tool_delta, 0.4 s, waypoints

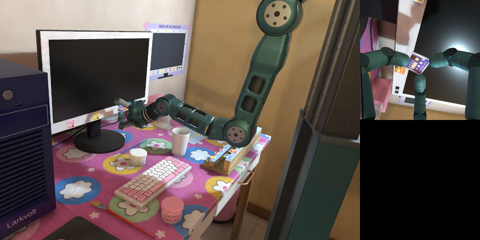R -196 370 1037, -75 2 67, 16 -97 21, 33, tips 0 -26 137, 21 12 136, -21 12 136. Base. Camera 548, 4 36 93, 99 -11 0

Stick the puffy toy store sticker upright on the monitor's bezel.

R528467532500518472485t500501499i498499499m502499499 B500500500
